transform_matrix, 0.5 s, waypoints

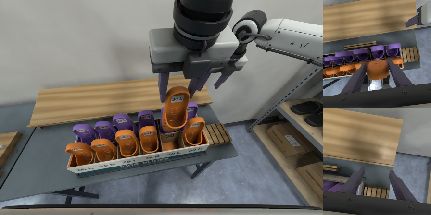R 568 -212 200, 25 5 -97, 18 -98 0, 73. L 379 -39 328, 25 5 -97, 17 -99 -1, 63. Base. Head 0 50. Camera 147 0 552, 64 0 -77, 0 -100 0
right matrix: 0.952 0.176 0.252 0.568 0.170 -0.984 0.046 -0.212 0.256 -0.001 -0.967 0.200; gripper: 0.073
left matrix: 0.953 0.172 0.250 0.379 0.165 -0.985 0.050 -0.039 0.255 -0.007 -0.967 0.328; gripper: 0.063
base: 0.000 0.000 0.000
head: 0.001 0.873

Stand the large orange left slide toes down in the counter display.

right matrix: 0.952 0.177 0.252 0.568 0.170 -0.984 0.047 -0.212 0.256 -0.002 -0.967 0.200
left matrix: 0.965 0.161 0.208 0.383 0.164 -0.986 0.004 -0.040 0.205 0.030 -0.978 0.228; gripper: 0.062
head: 0.002 0.873
